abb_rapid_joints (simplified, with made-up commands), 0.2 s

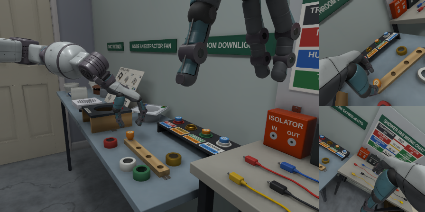R joints 41 109 10 132 91 -66 48, 551 -369 356, 0 0 -100, 100 0 0, 119, tips 21 -14 152, 30 130 154, 6 130 155. L joints 118 65 -96 130 48 -65 66, 647 203 97, 3 0 -100, -98 17 -3, 47, tips 22 -24 153, 29 -92 154, 6 -92 154. Torso joints 382. Base. Camera 332 -561 379, 49 83 -25, 86 -50 1
T_ROB_R: MoveAbsJ [41.3,108.5,9.7,131.9,90.7,-65.7,47.5], v10, fine, tool0;
T_ROB_R: g_MoveTo 119.0;
T_ROB_R: Set_thumb [21.3,-13.6,151.9];
T_ROB_R: Set_index [29.9,129.6,153.6];
T_ROB_R: Set_middle [5.7,130.3,154.5];
T_ROB_L: MoveAbsJ [117.6,65.0,-95.9,130.2,48.0,-64.5,65.5], v10, fine, tool0;
T_ROB_L: g_MoveTo 47.4;
T_ROB_L: Set_thumb [21.5,-24.1,152.7];
T_ROB_L: Set_index [29.5,-92.0,154.2];
T_ROB_L: Set_middle [5.7,-91.6,154.3];
Set_torso [381.9];
Set_base [0.0,0.0,0.0];

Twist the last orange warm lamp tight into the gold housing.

T_ROB_R: Set_thumb [21.2,-13.5,151.9];
T_ROB_L: MoveAbsJ [115.6,64.7,-96.3,129.6,45.9,-63.5,66.2], v100, fine, tool0;
T_ROB_L: g_MoveTo 39.4;
T_ROB_L: Set_thumb [21.5,-28.1,152.7];
T_ROB_L: Set_index [29.5,-88.0,154.2];
T_ROB_L: Set_middle [5.7,-86.6,154.3];
